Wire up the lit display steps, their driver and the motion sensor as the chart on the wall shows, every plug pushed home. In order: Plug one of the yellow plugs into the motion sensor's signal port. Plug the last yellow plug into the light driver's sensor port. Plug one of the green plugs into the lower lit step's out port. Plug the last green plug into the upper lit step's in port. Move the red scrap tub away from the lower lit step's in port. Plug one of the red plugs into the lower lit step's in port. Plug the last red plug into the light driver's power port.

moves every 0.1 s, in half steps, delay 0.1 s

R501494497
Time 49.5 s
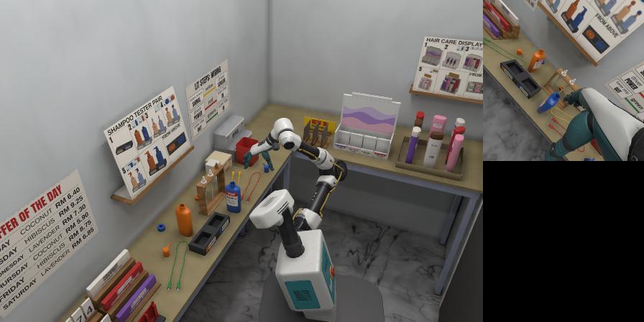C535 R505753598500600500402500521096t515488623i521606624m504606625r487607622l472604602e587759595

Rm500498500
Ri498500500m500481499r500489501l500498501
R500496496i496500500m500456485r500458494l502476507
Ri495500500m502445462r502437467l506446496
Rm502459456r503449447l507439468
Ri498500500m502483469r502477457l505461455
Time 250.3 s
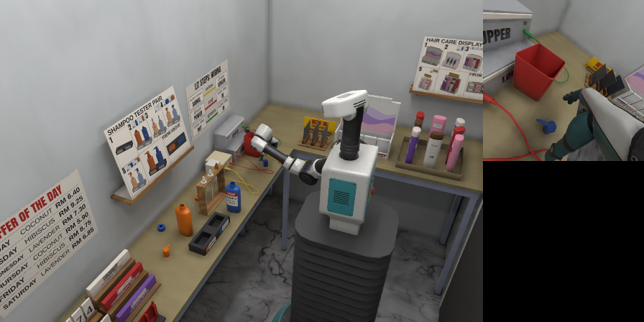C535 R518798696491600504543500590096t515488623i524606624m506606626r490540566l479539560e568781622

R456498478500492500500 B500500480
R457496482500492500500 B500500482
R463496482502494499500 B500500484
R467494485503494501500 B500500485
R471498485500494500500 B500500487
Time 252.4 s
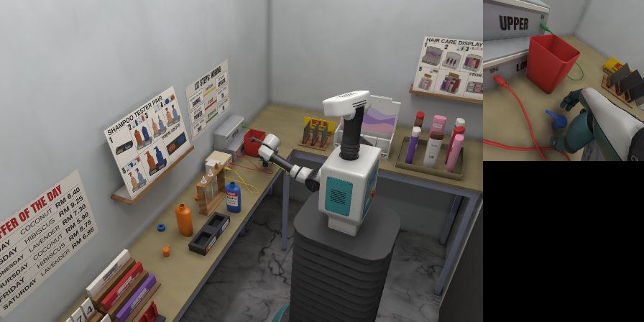C535 R517812696481598505526500596058t515509624i524583626m506583625r490540566l479539560e575786613

Rt500506500i500498500m500498500r500500498l500501498
Rt499500500i500499500m500499500r500500499l500501500
Rt500505500i500496500m500496500l500500499
Rt500499500i500499500m501500500r500500501l500500501
Rt500504500i500495500m500495500
Rt500504500i500495500m500495500
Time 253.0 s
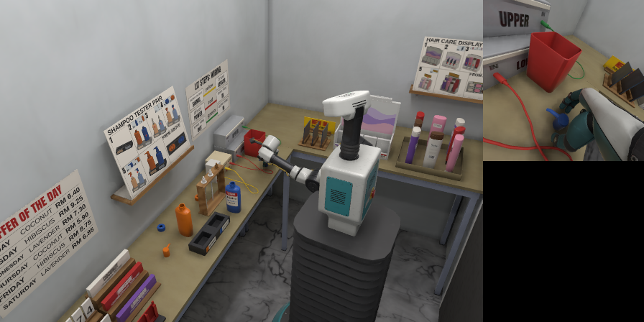C535 R517813695481598505527500596049t515515625i524579626m506579625r490540565l478539559e575786613

Ri500494500m500495500
Rt500504500i500494500m500495500
Rt500504500i500494500m500495500
Rt500504500i500494500m500495500
Rt500505500i500494500m500495500
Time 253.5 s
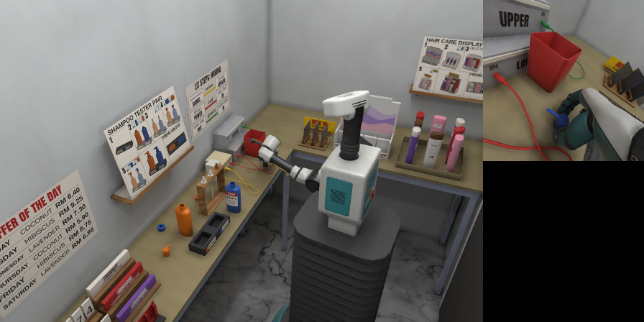C535 R517813695481598505527500596036t515520625i524571626m506571625r490540566l478539560e575786613

Rt500505500i500494500m500495500
Rt500505500i500494500m500495500
Rt500505500i500494500m500495500
Rt500505500i500493500m500495500
Rt500503499i500498499m500499499
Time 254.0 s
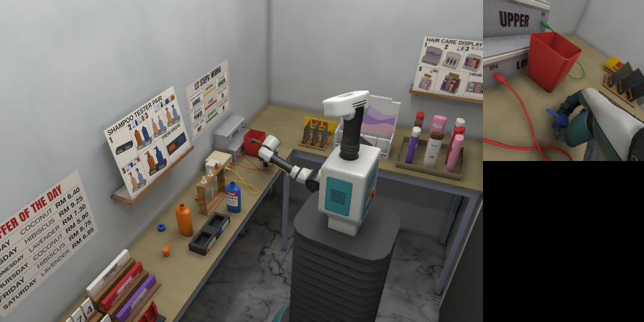C535 R517813695481598505527500596022t515526625i524562626m506564626r490540566l478539560e575786613

Rt500508498i499497498m500498498r500500499l501500499
Rt501512497i499496498m500496498r500500497l501500497
Rt501513496i499494498m500495498
Rt501513497m500494498r500500497l501500497
Rt501512497i499493498r500500497l501500498
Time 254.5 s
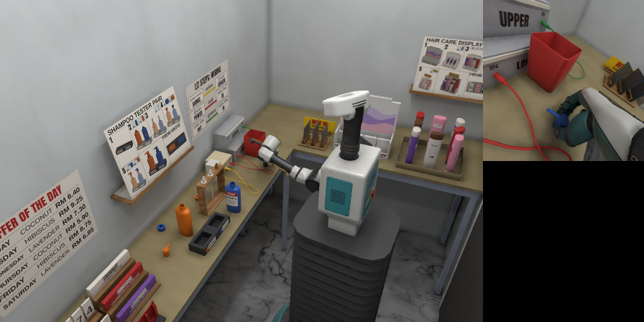C535 R517813695481598505527500596019t515528624i524561626m506564625r490540564l479539557e575786613

Rr500500497l500500498
Rr500500497l500500498
hold
Rr500501497l500501498
hold
hold
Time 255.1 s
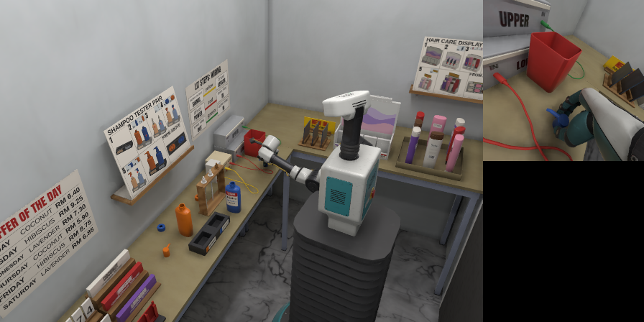C535 R517813695481598505527500596019t515528624i524561625m507564625r490540559l479540554e575786613

R501486497500504500500r499501499l500501498
R502478495500508500500
R502480493500518500500
R504490488500528500500r500501499
R503494486500536500500
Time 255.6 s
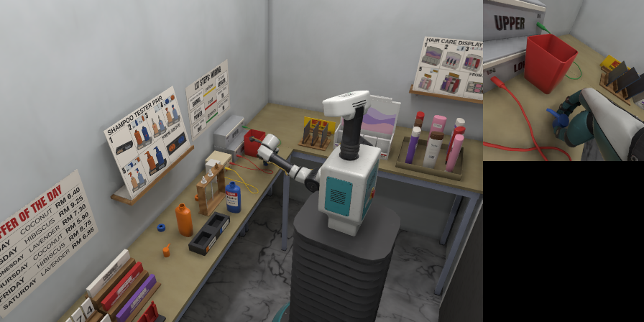C535 R517810695481598506532500595019t515528624i524561625m507564625r490541557l478541551e573786613

R506494487502538499500
R506496487502538499500t501510497i498494498r500502499
R506496487500538500500t501508498i498495498m500495498
R503496486500540500500r500501500
R503496486500538500500i499496499
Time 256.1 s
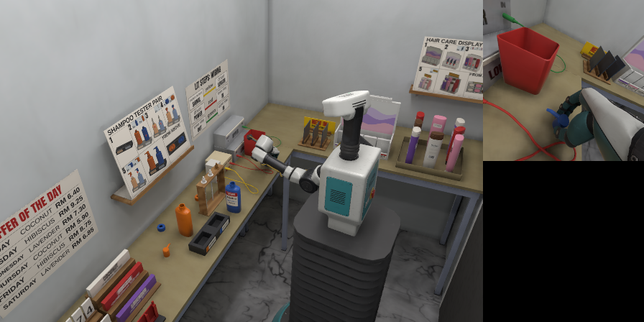C535 R519810693484598512560500580019t515527624i524561625m507563625r490543556l478541551e567784611

R506498487500536500500m499496499
R504500488500532500500
R503508490500522500500
R502512495500510500500
R503510497
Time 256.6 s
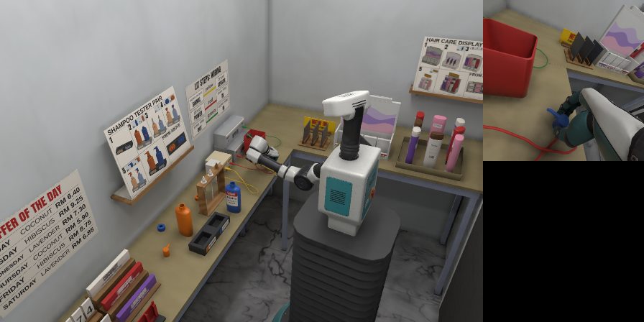C535 R520811690488598516580500559020t516527624i524561626m506563625r490543556l478541551e561780611

hold
R501498497500500500500
hold
hold
Rt500505499i500497499m500498499
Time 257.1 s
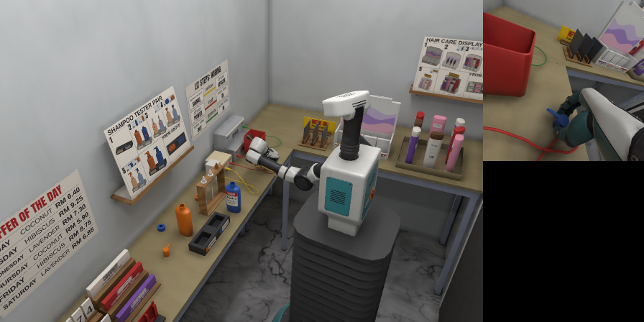C535 R520813690488598516581500558020t516527624i524561626m506563625r490543556l478541551e561780611

Rt501500500i500499500m500499500
Rt500498500i500502500m500502500
Rt500496500i500505500m500505500
Rt500490500i500514500m500512500r500499502l500499501
Rt499486500i500518500m500515500r500500504l501497503
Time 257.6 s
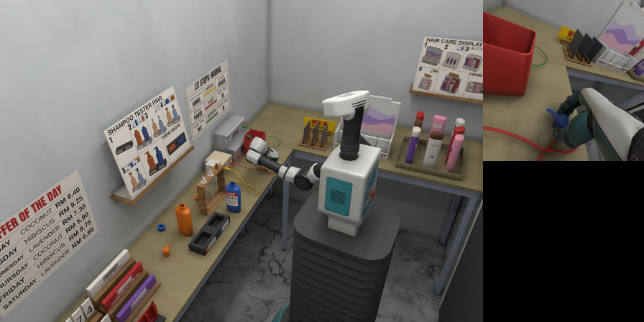C535 R520813690488598516581500558024t516525624i524563626m506565625r490543556l478541551e561780611

Rt499491500r500499504l501498505
Ri500506500
Rr500497504
Rr500498504l500500502
Rr500499504
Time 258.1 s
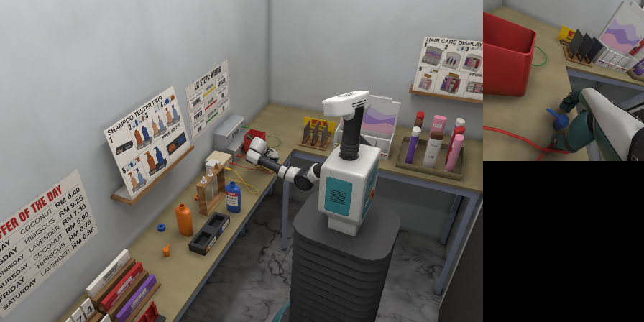C535 R520813690488598516581500558052t515513624i524580626m506580625r490541561l479539556e561780611

Rr500500502l500500502
R499492498r500500502
R499484498l500500502
R501470497
R501456497
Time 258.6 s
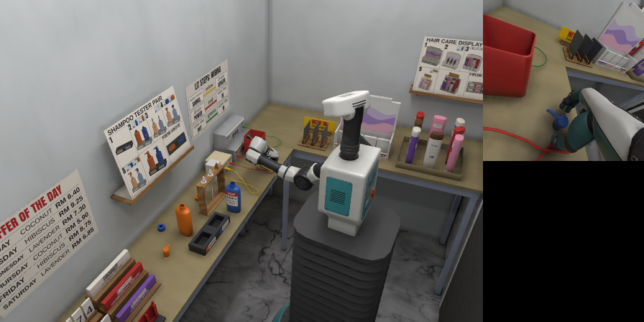C535 R520811690488598516581500558052t515513624i524580626m506580625r490540566l478539559e561780611

R501446497
R499444498
R501456497
R501474497
hold
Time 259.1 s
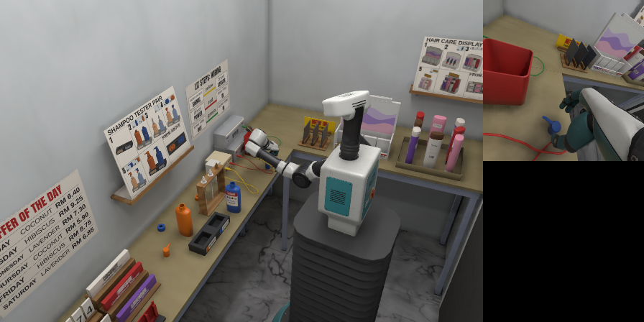C535 R520801690488598516581500558052t515513624i524580626m506580625r490540566l478539559e559778613

hold
R510458515505488502500
R518424538509476507500
R509414565511468511500
R492430582511468511500
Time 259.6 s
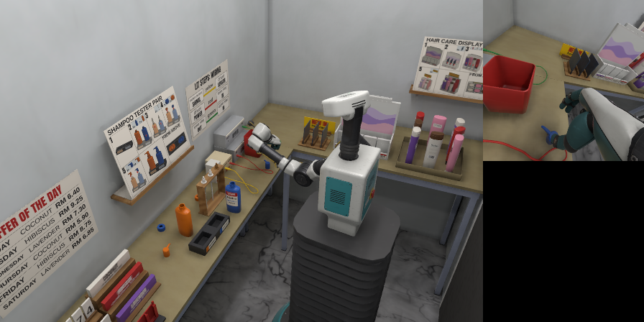C535 R522791696483597518575500566052t515513624i524580626m506580625r490540566l478539559e561777616

R471444594510468509500
R458456593510470509500
R450468589508472510500m501500500
R449476581508476510500
R452484567508480510500
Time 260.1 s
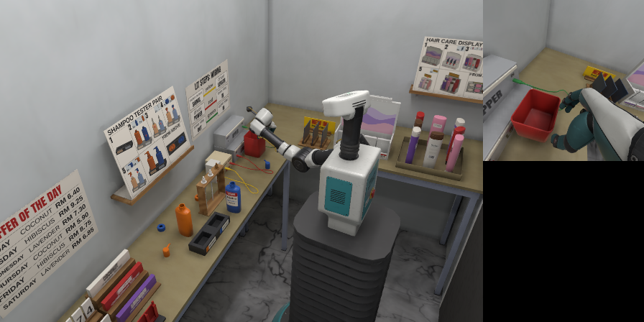C535 R512781719471594519555501583052t515513624i524580626m506580625r490540566l478539559e560766628

R456490555507484508500
R463496539505488507500
R470498528504490505500
R483498513
hold
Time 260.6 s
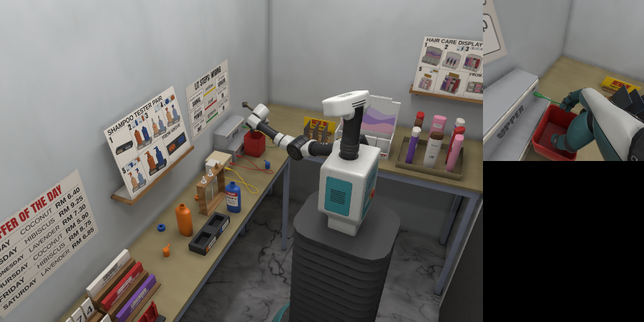C535 R503779731464591518544500590052t515513624i524580626m507580625r490540566l478539559e554752633

hold
R500496496
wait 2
Rt500499500i500503499
Rt500487500i500516497m499509499r500499505l501500501
Rt498470496i499531492m499521497r498509529l501500515
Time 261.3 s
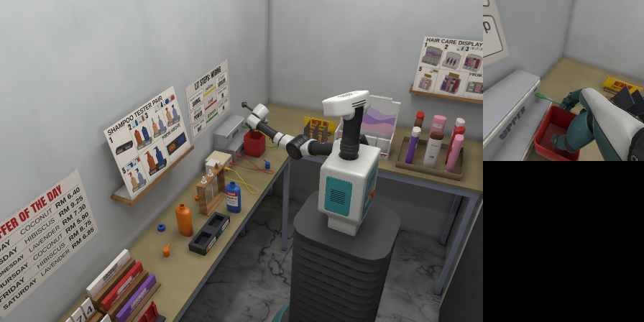C535 R502779731463591518544500590052t515513624i524581626m507580625r490540566l478539559e554751633

Rt499460489i498539487m498538490r495543547l497521541
Rt501465483i497533484m498536487r494581535l490561539
Rt501479485i498520488r496574511l489584507
Rm499514491r502549491l491563485
Rt501494494r503519491l499528480
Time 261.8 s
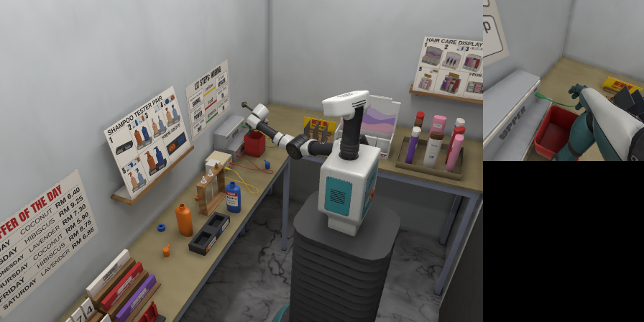C535 R502779731463591518544500590096t515470613i521627609m504623613r484611614l470596604e554751633

Rt501498498r503509495l501508491
R501508497t501507507i500488510m500489509r501495505l504497503
R501530497t500509509i500495504m500497503r500496504l502497504
R503548497498500501500t500507505i500496502m500498501r500495505l502496505
R503550497t500502501i500495504m500495504r500494504l501497503
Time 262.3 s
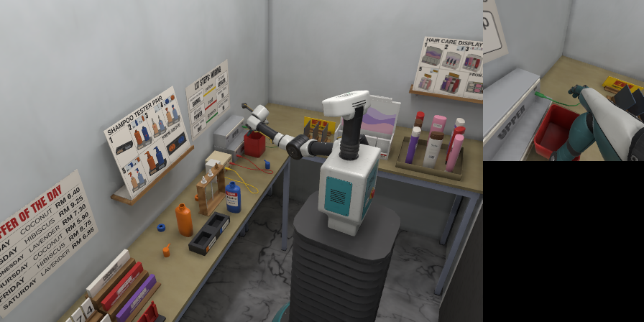C535 R502782731463591518544500590096t515469612i521623613m504623614r487625610l470621588e554751633

R501542497i500497503m500495504r500494504l501496504
R500532496i500496503l501496504
R502518495t500502501i500497502m500498502
R502504495t500503502
Rt500503502i500501500m500499500
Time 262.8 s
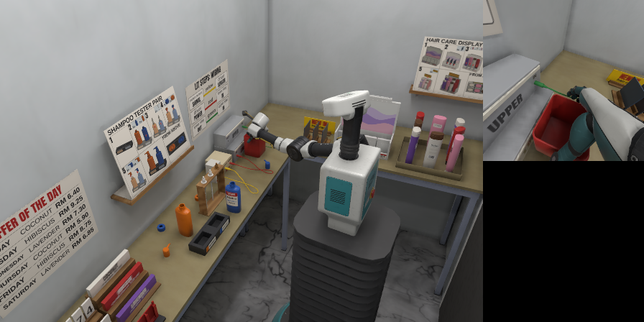C535 R502793731463591518544501590096t515472614i521619616m504620617r487619614l472616593e554753633

Rt500505503i500497502m500497501
Rt500505502i500496502
Rt499500500i500499500m500500501l499500500
Rt500498499i500502499m500501500
Rl499501499
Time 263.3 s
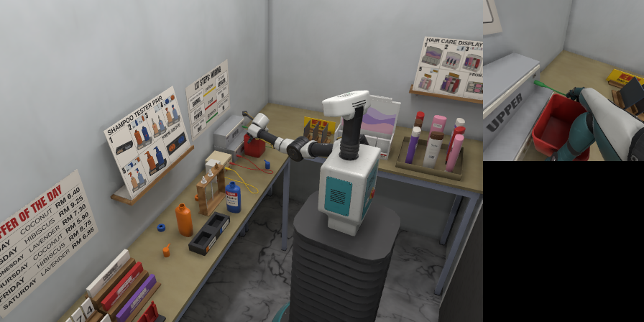C535 R502793731463591518544501590096t515478617i521616618m504618619r487619614l472616594e554753632

R502496495
hold
Rl499502498
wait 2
Rt500505503i500494504m500495503r500496503l500499500
hold
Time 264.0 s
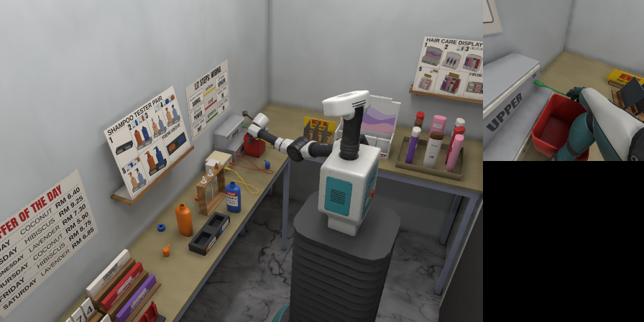C535 R502793731463591518544501590096t515476616i521618617m504618619r487619614l472616594e554754632

Ri500493504m500495503r500495503
Ri500493504m500495503r500495503
Rt500497498i500494503m500495503r500495503
Ri500493503m500495503r500496503
Ri500494502m500495502r500495503
